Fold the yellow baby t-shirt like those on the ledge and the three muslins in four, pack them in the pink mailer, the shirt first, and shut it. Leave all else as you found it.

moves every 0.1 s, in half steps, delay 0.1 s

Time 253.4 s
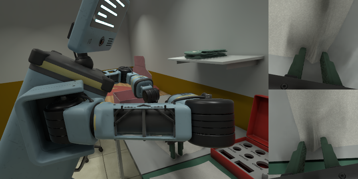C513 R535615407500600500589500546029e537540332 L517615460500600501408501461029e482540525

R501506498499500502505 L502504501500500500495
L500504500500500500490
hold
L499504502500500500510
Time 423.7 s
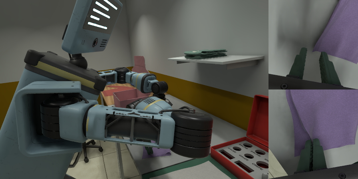C513 R508614415519598506597480515002e529551341 L526610475492600498404491472026e476541529

hold
hold
R496502499499500504510
R492502500498500508518
R490500499497500510500
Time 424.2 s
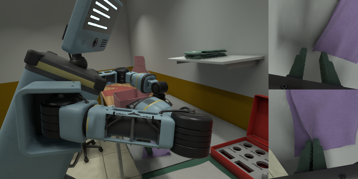C513 R507614414518598506597481514008e529551341 L526610475492600498404491472026e476541529

R490498499497500510506
R492496500497500510500
R496494501498500508500
R498486499498502508500
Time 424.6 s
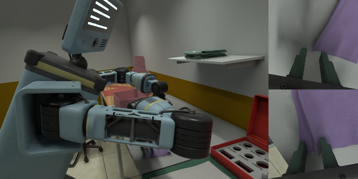C513 R505613414511599504598488515026e529551341 L526610475492600498404491472026e476541529

R498478499497502510500
R500480500498500506500 L500496500500498500500
R502486501499496502503 L500492500501496498503
R502488501499492502500 L501490498501494498500
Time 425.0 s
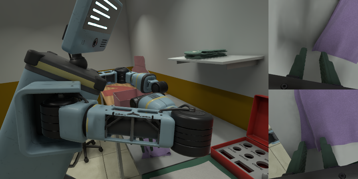C513 R505610414506600502599494514026e529549341 L526610475492600497405491471026e476541529

R504488501499490502500 L499488498501494498500
R506488502499490502500 L495488495502494499500
R506488502498490501500 L495488496502492499500
R508488502498488501500 L493490494501492498500
